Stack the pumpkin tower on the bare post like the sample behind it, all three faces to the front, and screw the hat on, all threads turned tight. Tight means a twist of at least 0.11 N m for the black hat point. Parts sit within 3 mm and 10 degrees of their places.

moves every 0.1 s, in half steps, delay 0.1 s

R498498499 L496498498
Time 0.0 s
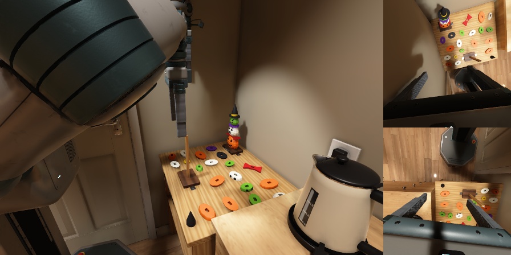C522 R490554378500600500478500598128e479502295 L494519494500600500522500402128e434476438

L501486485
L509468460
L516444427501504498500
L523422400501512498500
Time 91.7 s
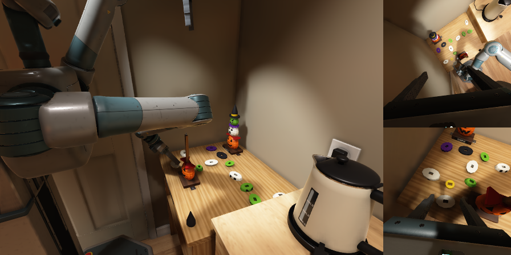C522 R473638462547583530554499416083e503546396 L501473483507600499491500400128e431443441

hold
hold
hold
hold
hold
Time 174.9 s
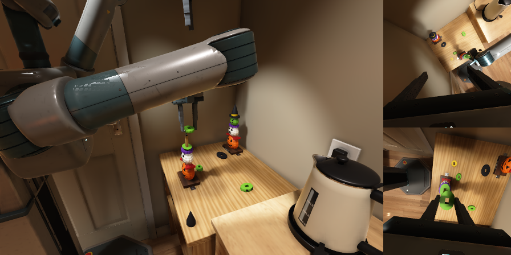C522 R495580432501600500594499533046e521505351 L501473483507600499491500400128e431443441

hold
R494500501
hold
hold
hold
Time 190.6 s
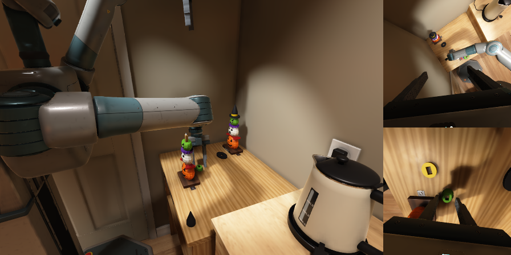C522 R508646453507595470598500522051e504547395 L501473483507600499491500400128e431443441

hold
hold
R498498499500500500485
hold
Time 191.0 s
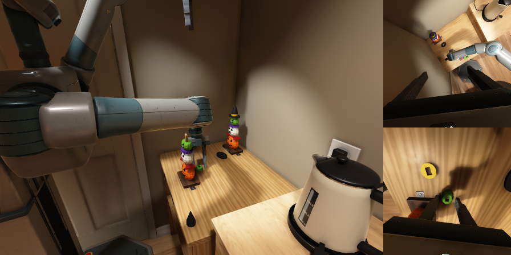C522 R508647453507595470598500522051e503548396 L501473483507600499491500400128e431443441

hold
hold
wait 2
R497502498500512500500
R497502498500528500500
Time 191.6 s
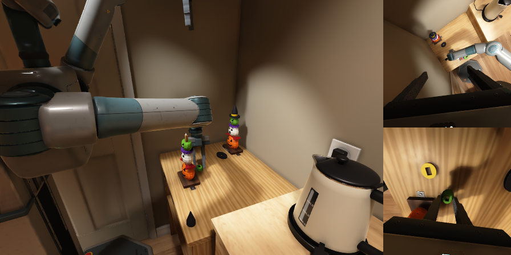C522 R508647453507595470598500522038e503547396 L501473483507600499491500400128e431443441

R495502496500552500500
R495502496500570500500
R494502498500588500500
R494502498500598500500
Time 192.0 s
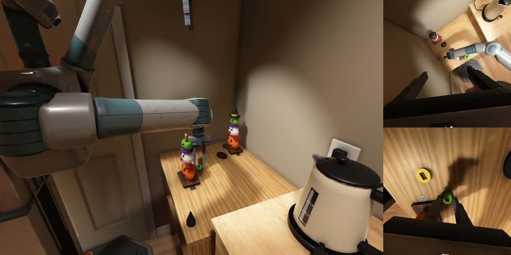C522 R507647453499595469600500495038e503549396 L501473483507600499491500400128e431443441

R494504498500604500500
R493504500500608500500
R493502500500608500500
R494502501500610500500
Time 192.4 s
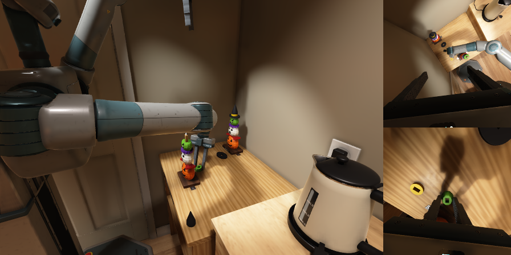C522 R507647454483595475583500444037e504551393 L501473483507600499491500400128e431443441

R494502501500610500500
R496502502500608500500e533502443
R496502502500604500500
R498500503500596500500
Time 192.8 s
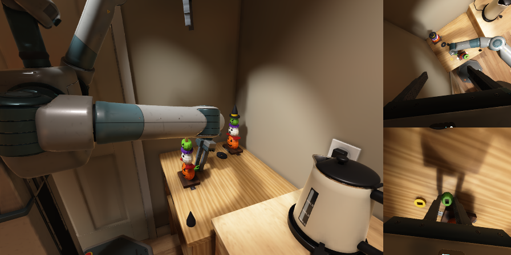C522 R506647454472595488539500408037e509553385 L501473483507600499491500400128e431443441

R498500503500580500500
R499500502500564500500
R497500500502542501500
R498500499502522501511
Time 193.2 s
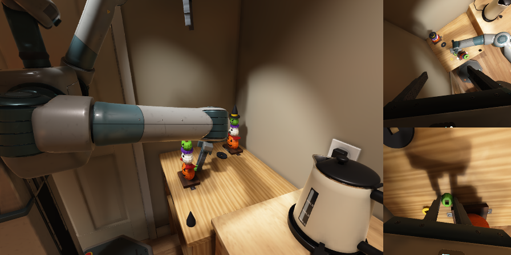C522 R506647455470595501498500400037e514551377 L501473483507600499491500400128e431443441

hold
hold
hold
R498496499
R498490499
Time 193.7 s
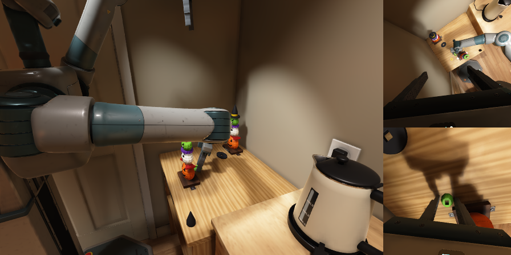C522 R506647455469595503492501400048e515551374 L501473483507600499491500400128e431443441

R498484499
R498472499
R498464499
R498468499
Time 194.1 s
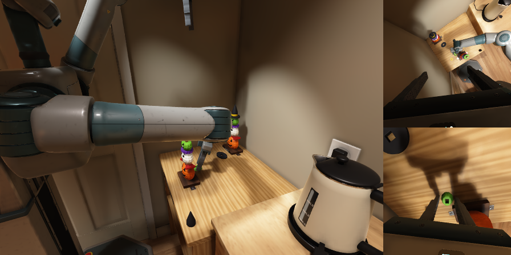C522 R506645455469595503492501400048e515550374 L501473483507600499491500400128e431443441

hold
hold
hold
hold
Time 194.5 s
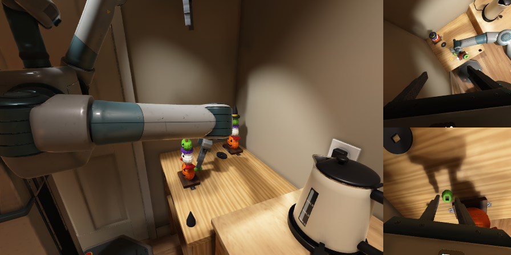C522 R506642455469595503492501400048e516548373 L501473483507600499491500400128e431443441

R495492514500482497500
R492486527499462494500
R489486534500434490500
R491488536502414487500
R490492533504400485500
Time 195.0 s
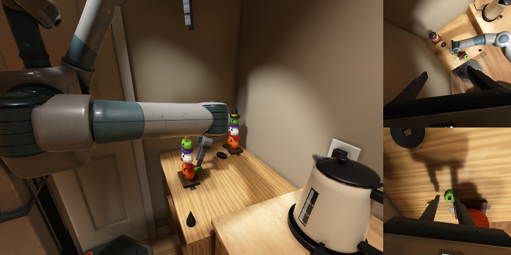C522 R505641458471596498508501400048e513547379 L501473482507600499491500400128e431443441

R491494528506394485500
R492494527508392486500
R494496525510390487504
R495496524511390488500
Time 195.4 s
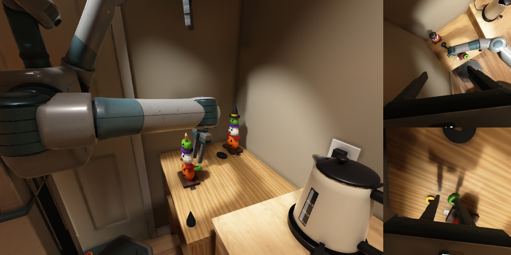C522 R504640463482598488559501419048e507546390 L501473483507600499491500400128e431443441

R494496525513390490500
R494496525515390494500
R494496525516390495500
R495496524517390498500
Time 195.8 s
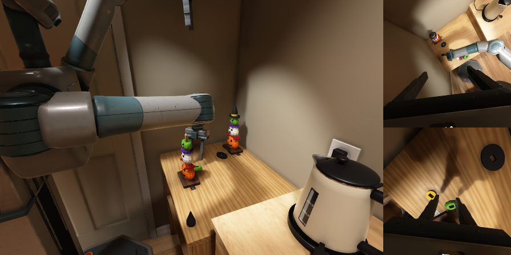C522 R503639467495599488594500466052e505544394 L501473483507600499491500400128e431443441

R494496525517390500500
R492498524518390503500
R492498524518392506500
R490498520517392508500
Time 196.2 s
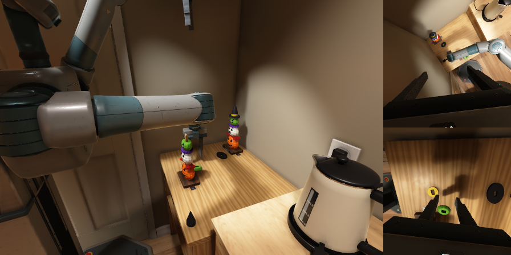C522 R503639471501600496597500524052e506544393 L501473483507600499491500400128e431443441

R490496513517392510500
R493496500515390514500
R495496486514390518500
R498496476510390520500
